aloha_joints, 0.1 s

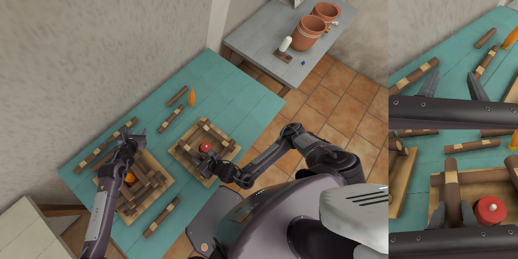R joints 32 33 -102 118 60 -63 -151, 389 -7 83, 72 20 -67, 26 -97 0, 29. L joints 48 56 -65 94 -26 -11 -110, 632 175 151, 65 -46 -60, -57 -82 1, 52. Torso joints 790. Base. Camera 231 167 964, 30 -25 -92, -54 -84 5
[0.839, 0.976, -1.143, 1.647, -0.446, -0.188, -1.919, 0.47, 0.565, 0.580, -1.784, 2.058, 1.055, -1.105, -2.641, 0.26, 0.790, 0.000, 0.000, 0.000]

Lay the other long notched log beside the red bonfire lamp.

[0.839, 0.975, -1.143, 1.647, -0.446, -0.188, -1.920, 0.47, 0.557, 0.575, -1.792, 2.035, 1.056, -1.087, -2.635, 0.00, 0.790, 0.000, 0.000, 0.000]
